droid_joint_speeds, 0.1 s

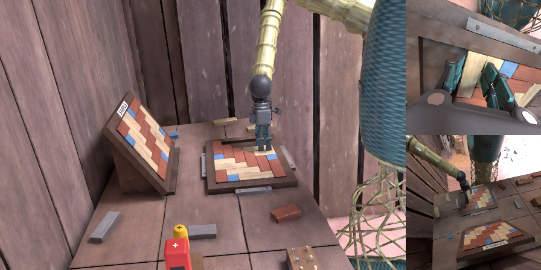R joints 119 44 29 133 -99 -40 66, 494 -200 45, -3 14 -99, -24 96 14, 46. Torso joints 661. Base. Camera 407 971 642, 25 -87 -42, -97 -23 -10

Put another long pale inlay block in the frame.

[-0.01, 0.00, 0.00, -0.02, 0.01, 0.01, -0.02, 0.59, 0.000, 0.000, 0.000, 0.00]
